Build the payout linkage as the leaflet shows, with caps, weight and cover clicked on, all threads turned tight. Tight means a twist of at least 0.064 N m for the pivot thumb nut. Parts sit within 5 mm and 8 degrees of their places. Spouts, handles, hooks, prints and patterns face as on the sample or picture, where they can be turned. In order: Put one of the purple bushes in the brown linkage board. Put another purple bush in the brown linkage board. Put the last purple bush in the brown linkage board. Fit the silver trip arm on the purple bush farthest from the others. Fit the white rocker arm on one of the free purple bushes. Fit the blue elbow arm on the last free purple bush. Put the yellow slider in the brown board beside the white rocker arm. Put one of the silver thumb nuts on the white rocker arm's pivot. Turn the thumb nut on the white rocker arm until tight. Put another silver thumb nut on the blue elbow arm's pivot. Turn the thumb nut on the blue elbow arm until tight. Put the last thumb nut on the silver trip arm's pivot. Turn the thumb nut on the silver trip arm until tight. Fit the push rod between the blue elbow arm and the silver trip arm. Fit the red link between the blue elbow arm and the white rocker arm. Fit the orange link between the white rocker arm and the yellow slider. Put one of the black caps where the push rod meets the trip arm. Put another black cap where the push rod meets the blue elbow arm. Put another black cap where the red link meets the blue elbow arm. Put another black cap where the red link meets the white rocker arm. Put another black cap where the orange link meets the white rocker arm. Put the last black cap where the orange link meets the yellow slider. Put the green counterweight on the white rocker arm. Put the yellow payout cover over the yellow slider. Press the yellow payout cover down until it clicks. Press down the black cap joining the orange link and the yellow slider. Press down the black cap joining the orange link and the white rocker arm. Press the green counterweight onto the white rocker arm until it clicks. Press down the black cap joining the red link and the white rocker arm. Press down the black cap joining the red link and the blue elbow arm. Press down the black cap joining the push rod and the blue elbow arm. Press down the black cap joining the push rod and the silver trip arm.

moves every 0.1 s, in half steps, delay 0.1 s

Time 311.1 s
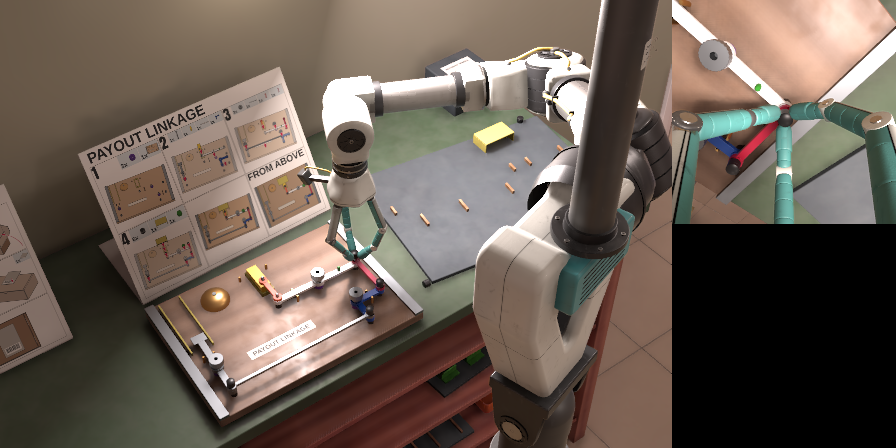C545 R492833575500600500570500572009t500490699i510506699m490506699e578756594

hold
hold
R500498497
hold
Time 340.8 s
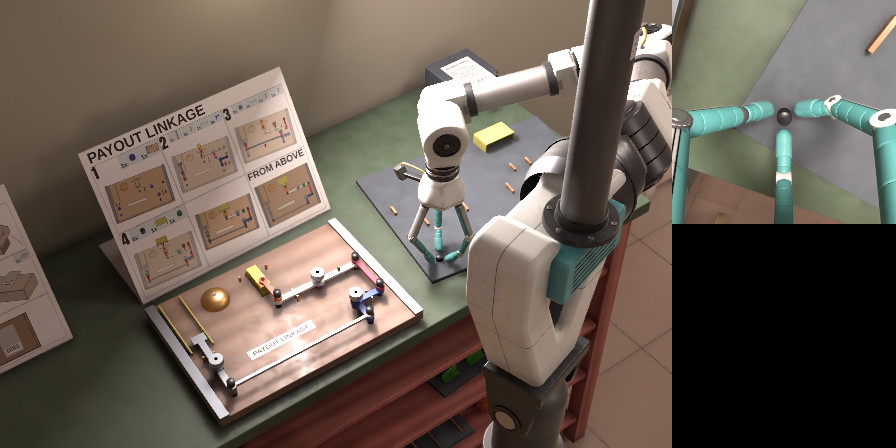C545 R532843582500600500587500549022t500483699i515509699m485509699e616747596

hold
Rt500502500i499500500m502499500
Rt500505500i496498500m504498500
Rm504498500
Rt500505500i496498500m504498500
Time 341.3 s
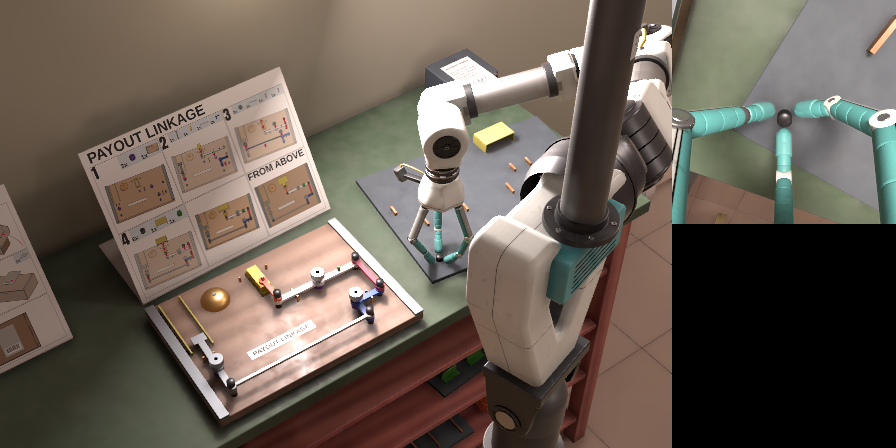C545 R532843582500600500587500549020t500484699i515508699m486508699e616747596

Rt500505500i496498500m504498500
Rt500501500m504498500
Rt500503498i496497498m505497498
Rt500506497i491495496m509495496
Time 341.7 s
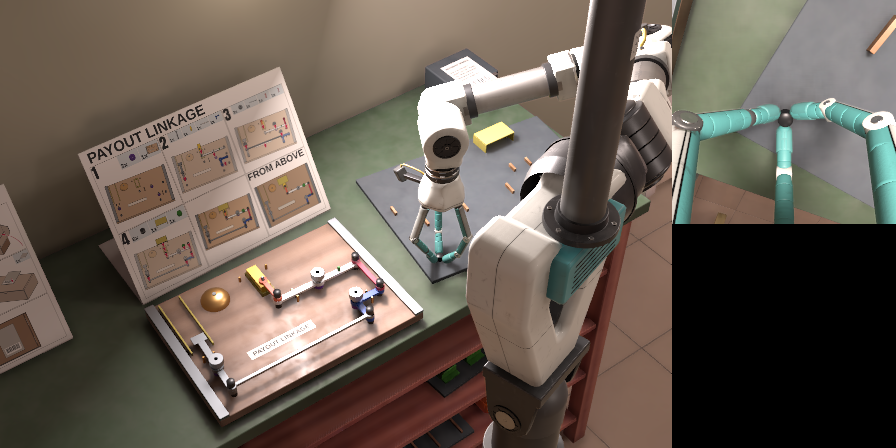C545 R532843582500600500587500549011t500489700i511507700m489506700e616747596

hold
Ri492496497
hold
hold
R500478497
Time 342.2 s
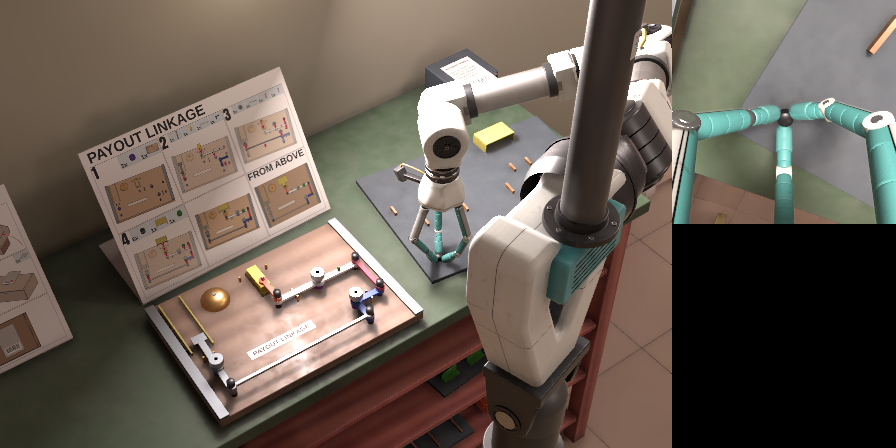C545 R532843582500600500587500549010t500490699i511506699m490506699e616747596

R498454496
R484422493501496501500
R461404488500494500500
R420406480500490500500
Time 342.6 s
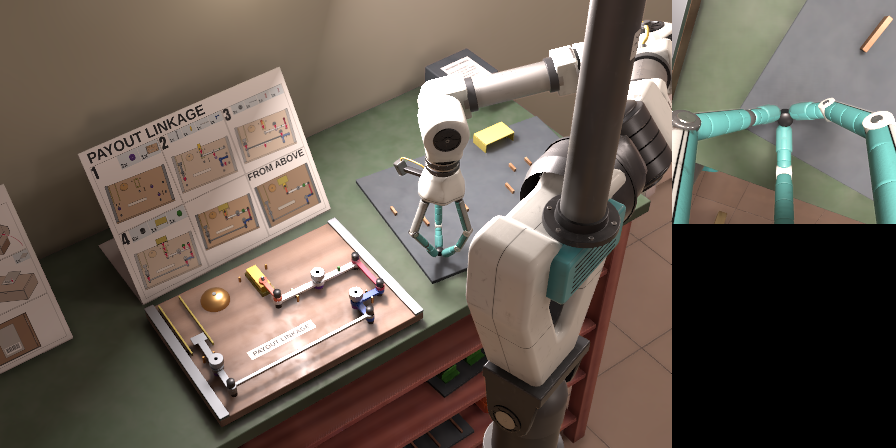C545 R531838581500600500587500549010t500490699i511506699m490506699e616746597

R380422469500488500500
R350448463500486500500
R335470459500484500500
R330486458501484499500e327534502
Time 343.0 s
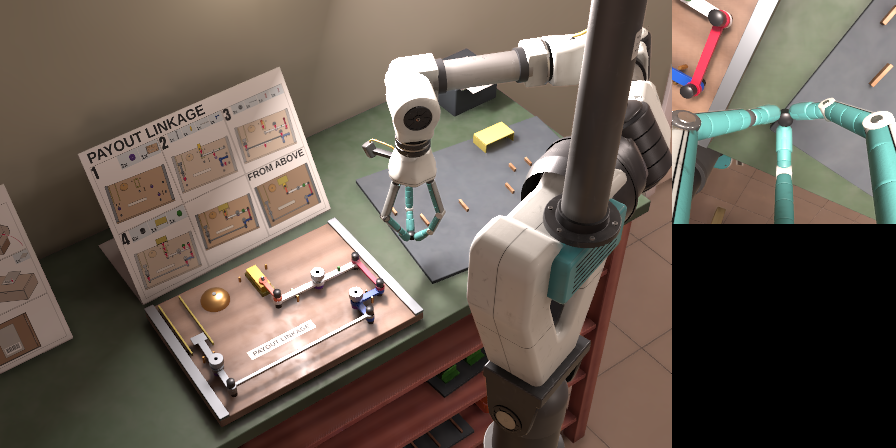C545 R515825578500600500584500555010t500490699i511506699m490506699e601749600

R329494457500482500500
R330496458501482501500
R329498460501482501500
R336500461501482501500
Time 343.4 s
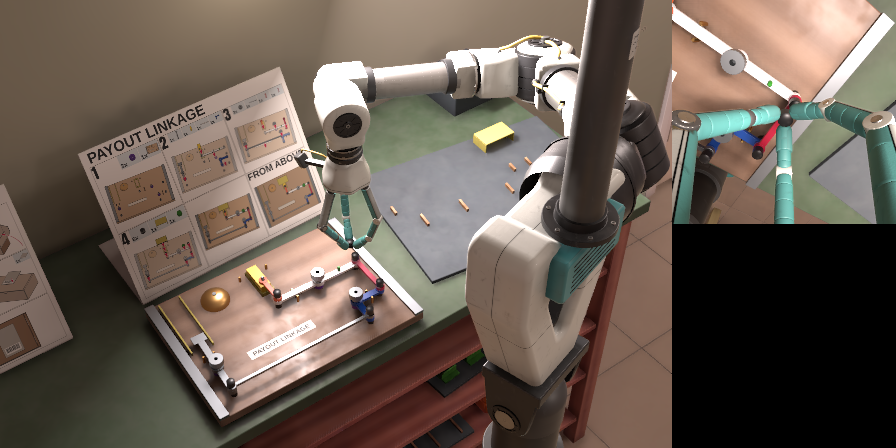C545 R487823572501600499578500562010t500490699i511506699m490506699e571754599

R343504462501484501500
R365514466501484501500
R390526471501486501500
R426534479500488503500
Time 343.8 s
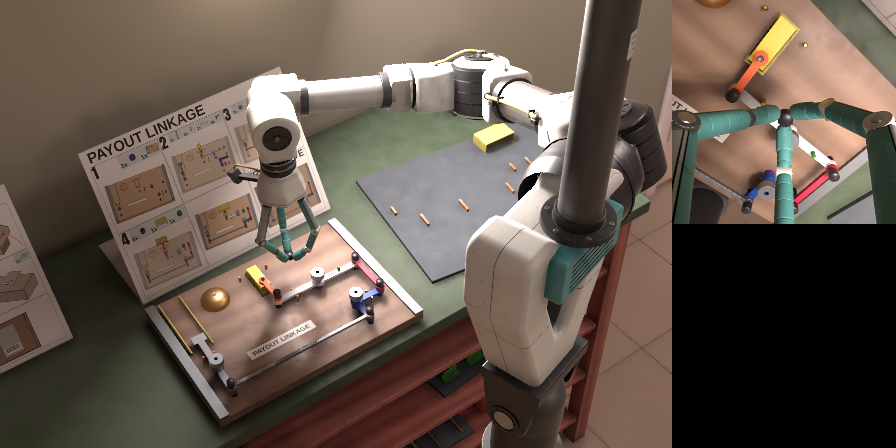C545 R461824566501600500572499570010t500490699i511506699m490506699e545755591

R456538489500490503500
R481528493
hold
hold
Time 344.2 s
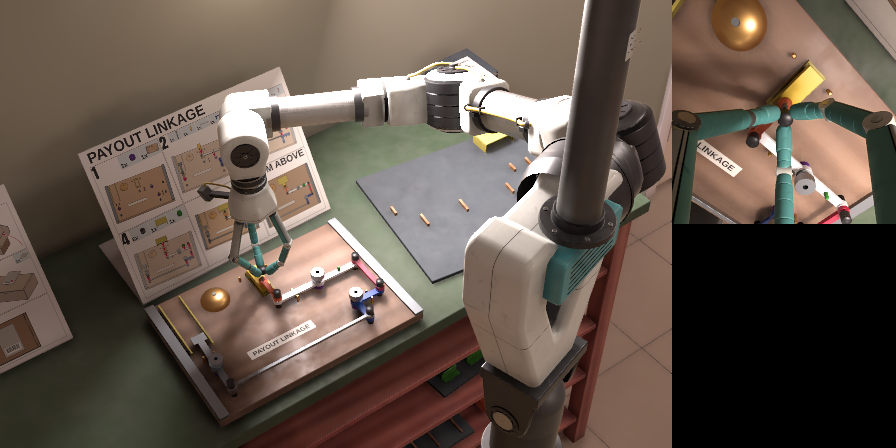C545 R450830564501600499567500574010t500490699i511506699m490506699e536757586

hold
hold
R501500499
Rt500505499i491497497
R501504499
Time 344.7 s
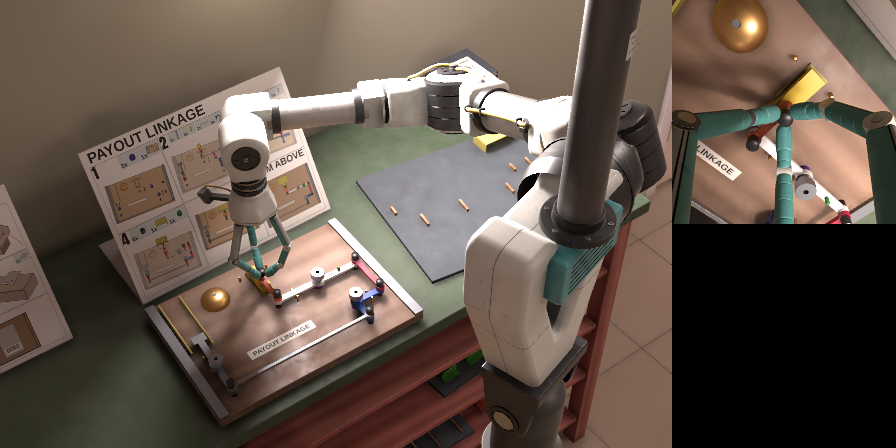C545 R450831563500600500567500574010t500490699i511506699m490506699e537757586

R500508497
R500512497
R500512497
R500512497
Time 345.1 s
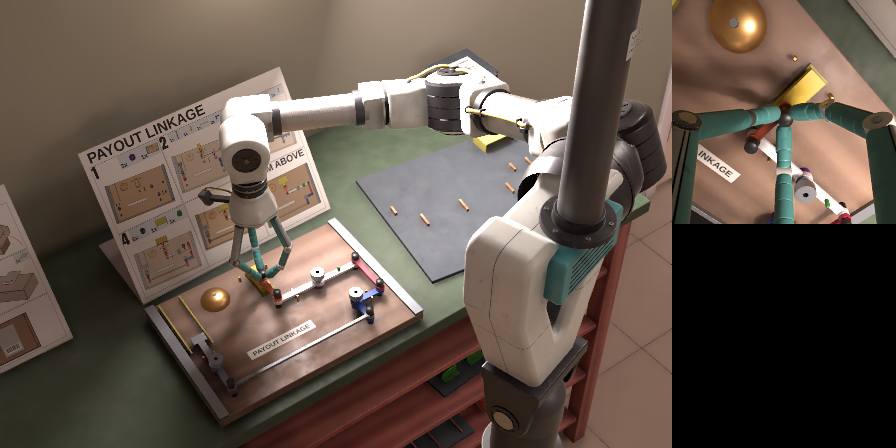C545 R450832564500600500567500574010t500490699i510506699m490506699e537757586

R500508497
hold
hold
hold
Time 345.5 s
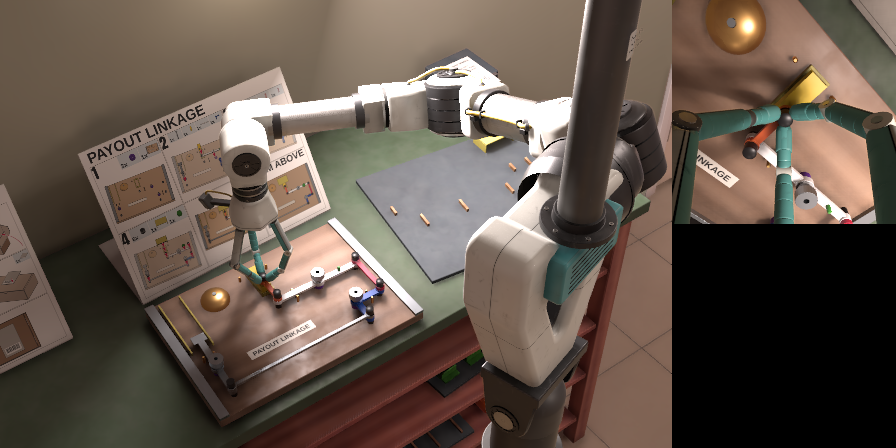C545 R450834564500600500567500574010t500490699i510506699m490506699e537758585

Rt500502499i495497498m505497498
Rt500501500i499500500m501500500
Rt500499500i501500500m499501500
Rt500499500i501501500m499501500
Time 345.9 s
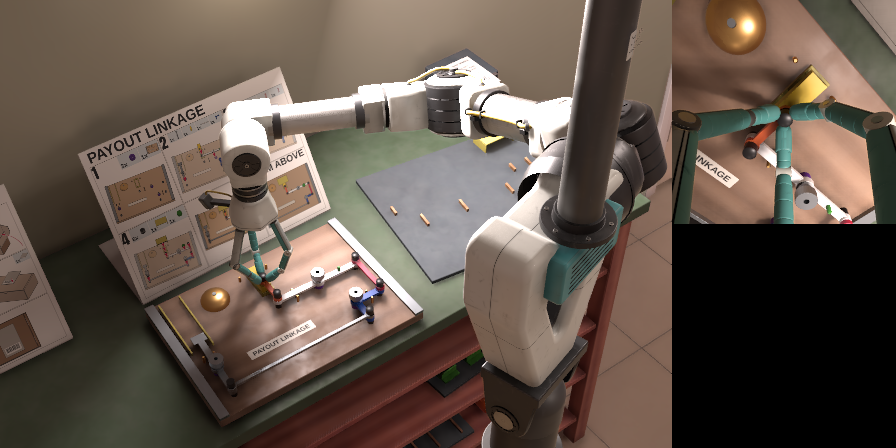C545 R450834564500600500567500574011t500489699i511507699m489506699e537758585

Rt500498500i502501500m498501500
Rt500497500i502501500m498501500
Rt500497500i502501500m498501500
Rt500497500
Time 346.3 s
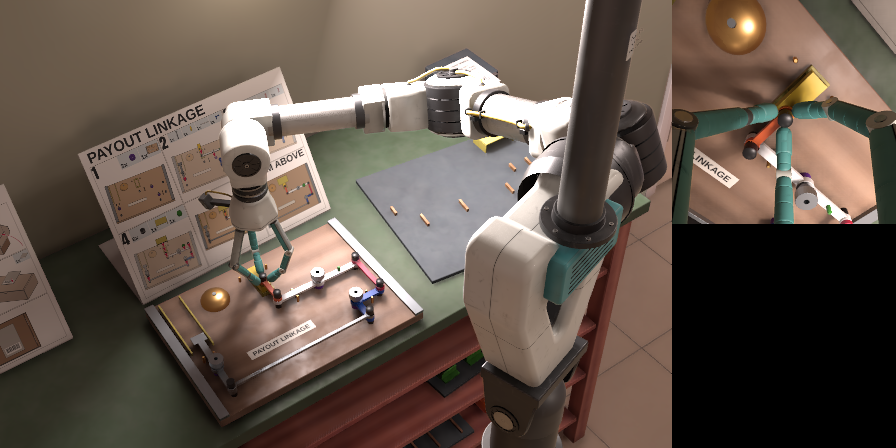C545 R450834564500600500567500574016t500487699i513508699m487507700e537758585

R500486497
R501464499
R517444502
R553436511
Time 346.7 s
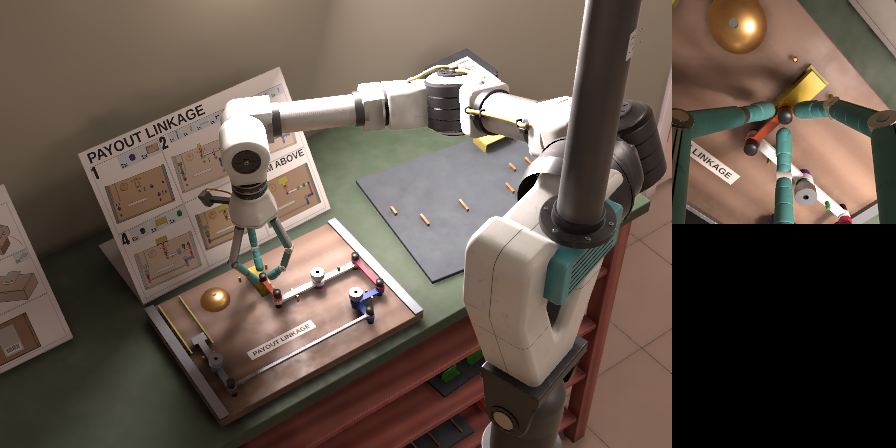C545 R450832564500600500567500574019t500484699i514508699m486508700e537758586

R595444524t500495500i505502500m495503500
R634464536t500494500
R658482542500498500500t500496500i504502500
R668494543
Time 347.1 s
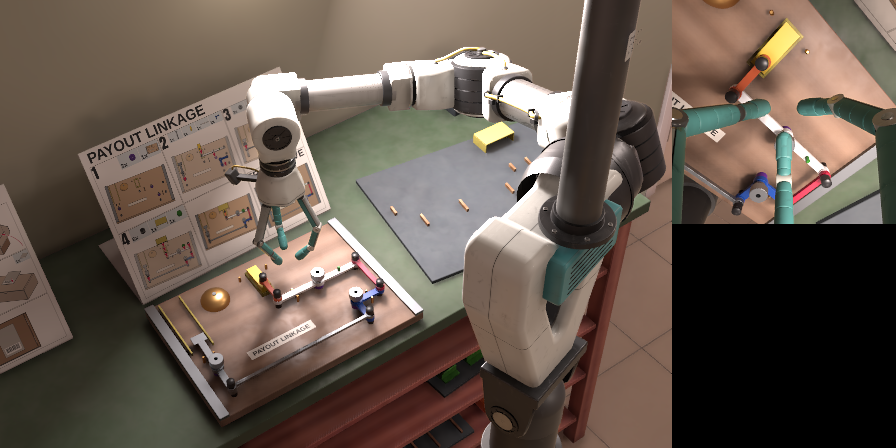C545 R462824567500600500567500574028t500479699i518510699m482510700e548754593

R670496545
R671498543
R670498545
R671498543500500497500
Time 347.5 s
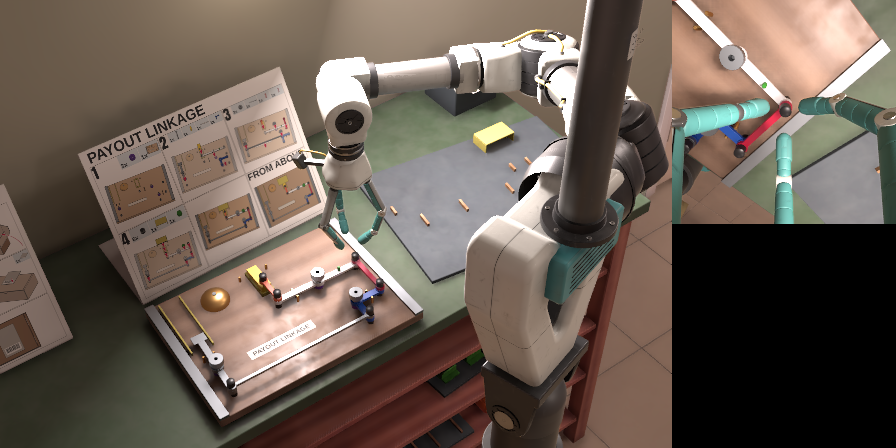C545 R494823576499600500566501575031t500478699i519511699m481511700e576752601

R671498543
R668498543
R668498543
R668496543
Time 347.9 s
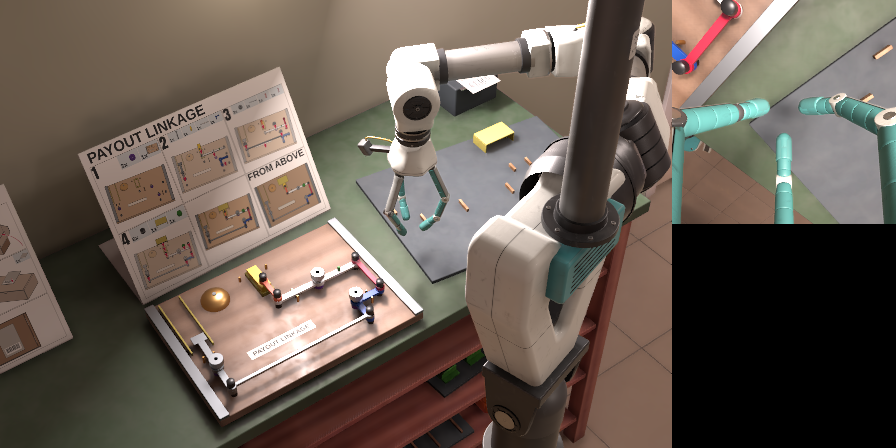C545 R522823584499600500566500575031t500478699i519511699m481511700e605744600

R670496545501498499500
R671496543
R671498543
R670500545
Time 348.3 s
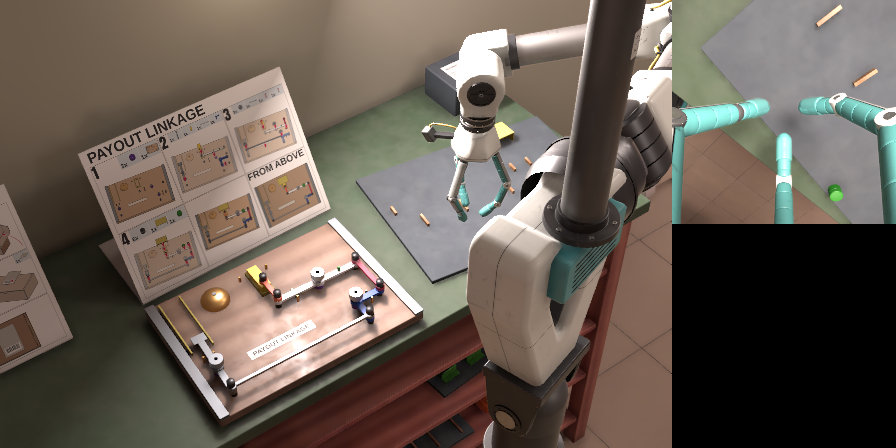C545 R550823592500600501566500575031t500478699i519511699m481511700e633730592

R665506543
R658514542
R644528537e556428432
R617542531
